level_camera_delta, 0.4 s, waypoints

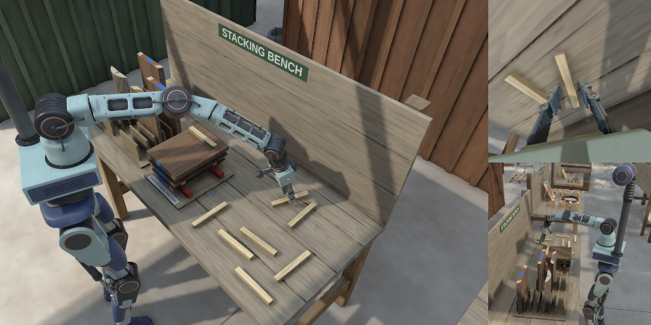R 181 1111 989, 25 96 11, -38 -1 92, 42. Base. Camera 1144, 1 69 72, 100 -1 0

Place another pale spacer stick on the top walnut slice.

R504517502500501499500
